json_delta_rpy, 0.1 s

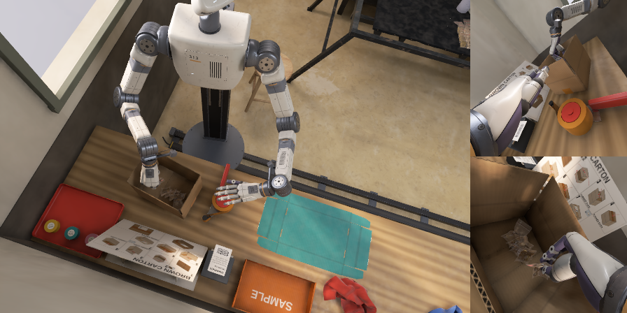R 512 -175 920, -9 -8 -99, 98 18 -10, 0, tips 14 32 124, 25 46 124, 7 47 126, -10 43 56, -22 42 51. L 523 191 963, 10 -41 -91, -21 88 -42, 30, tips 56 -104 74, 27 -144 97, 5 -153 102, -18 -145 97, -40 -123 85. Base. Camera 875 156 2241, -38 0 -92, -14 99 6

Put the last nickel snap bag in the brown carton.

{"right": {"position": {"x": 0.7, "y": 0.3, "z": -13.9}, "rotation": {"roll": -1.1, "pitch": 1.4, "yaw": -0.3}}}
